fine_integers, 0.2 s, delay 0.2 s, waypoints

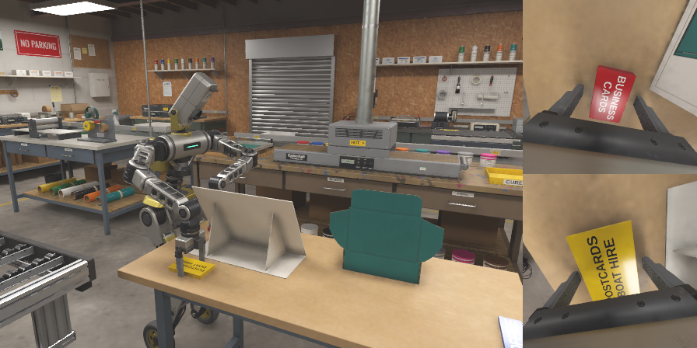R 520 -444 15, 0 0 -100, -11 99 0, 110. L 363 -111 15, 0 0 -100, 11 -99 0, 90. Base. Camera 1389 -1299 638, -54 81 -23, 83 55 0
51971,-44442,1526,1671,-31333,-30,11000,36276,-11100,1478,-31363,-1662,-24,9028,0,0,0

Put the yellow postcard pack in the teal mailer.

51993,-44478,1621,1766,-31420,45,7094,36281,-11103,1522,-31363,-1645,-76,5668,4,1,2
